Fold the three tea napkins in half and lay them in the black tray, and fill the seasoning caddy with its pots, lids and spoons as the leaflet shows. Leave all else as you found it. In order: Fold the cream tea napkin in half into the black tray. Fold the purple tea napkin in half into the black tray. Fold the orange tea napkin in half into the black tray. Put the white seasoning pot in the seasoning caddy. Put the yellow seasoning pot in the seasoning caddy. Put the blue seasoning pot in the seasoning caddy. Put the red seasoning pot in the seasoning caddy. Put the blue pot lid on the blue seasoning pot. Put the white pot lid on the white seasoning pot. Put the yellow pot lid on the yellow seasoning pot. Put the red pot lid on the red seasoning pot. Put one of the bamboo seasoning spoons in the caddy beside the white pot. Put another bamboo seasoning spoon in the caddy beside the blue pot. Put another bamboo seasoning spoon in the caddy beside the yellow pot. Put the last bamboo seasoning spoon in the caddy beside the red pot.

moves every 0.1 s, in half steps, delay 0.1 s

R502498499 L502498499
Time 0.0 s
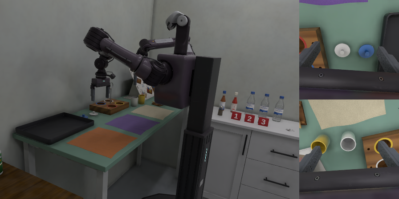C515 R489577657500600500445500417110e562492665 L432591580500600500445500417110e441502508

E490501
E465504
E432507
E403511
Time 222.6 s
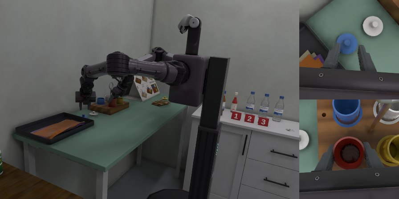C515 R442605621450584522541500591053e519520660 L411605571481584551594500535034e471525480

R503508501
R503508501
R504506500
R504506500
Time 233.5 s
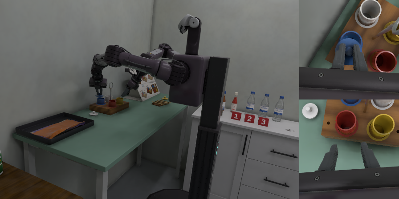C515 R464592617447584512522500598044e530512672 L422594626499584554600500501014e461520523

L506508517
L504512514
L502512510
L503510507
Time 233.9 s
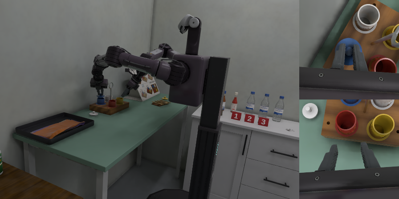C515 R464591617447584512522500598044e530512672 L422596631501584554600500499014e461521528

hold
hold
hold
hold
hold
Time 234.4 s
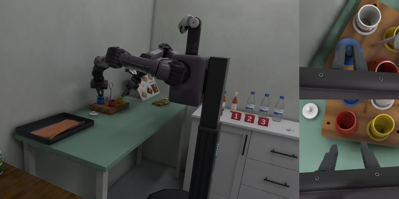C515 R464592617447584512522500598044e530512672 L422598632500584554600500499014e461522529

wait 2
L504500498
L504502498
L504502498
L504502498
L504504500
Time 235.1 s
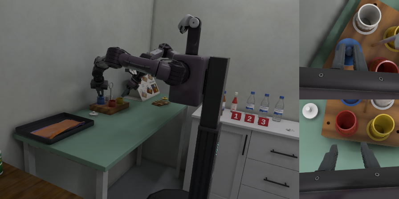C515 R464591617447584512522500598044e530512672 L423598632500584554600500499014e461522529

L503504501
L502502499
L502502499
L504502498
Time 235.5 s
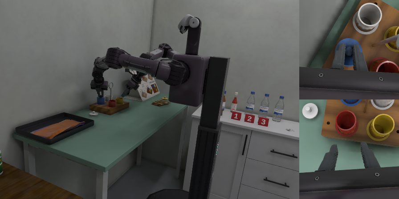C515 R464592617447584512522500598044e530512672 L423599632501584554600500499014e461522529

L504502498
L502502499
L502504499
hold
